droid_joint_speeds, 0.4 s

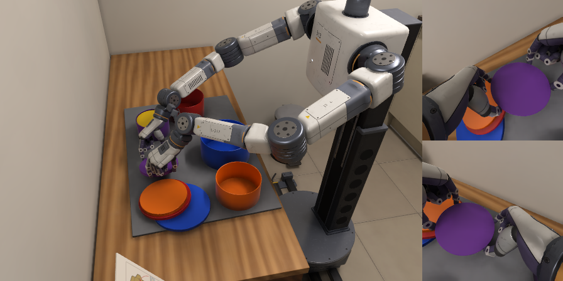R joints 64 16 -79 46 84 -31 23, 734 -36 52, -7 48 -87, 99 14 0, 43, tips 10 7 124, 13 87 125, 6 44 69, -9 40 61, -21 40 55. L joints 70 18 -86 64 41 -60 69, 717 86 80, 1 -5 -100, -99 -16 0, 44, tips 10 -6 124, 13 -86 125, 6 -44 69, -10 -40 61, -21 -40 55. Torso joints 766. Base. Camera 739 955 935, -17 -75 -64, -97 23 -1

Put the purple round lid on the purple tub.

[0.10, 0.20, -0.02, 0.30, -0.12, -0.11, 0.21, 0.71, 0.000, 0.004, 0.002, 0.000, -0.003, 0.002, 0.000, 0.000, -0.003, -0.002, 0.002, -0.002, -0.001, 0.000, -0.002, 0.09, -0.03, 0.06, 0.09, 0.04, -0.14, 0.01, 0.69, -0.001, 0.005, 0.001, 0.000, -0.003, 0.002, 0.000, 0.000, -0.001, 0.000, -0.002, -0.001, -0.002, -0.001, 0.001, 0.000, 0.000, 0.000, 0.000]
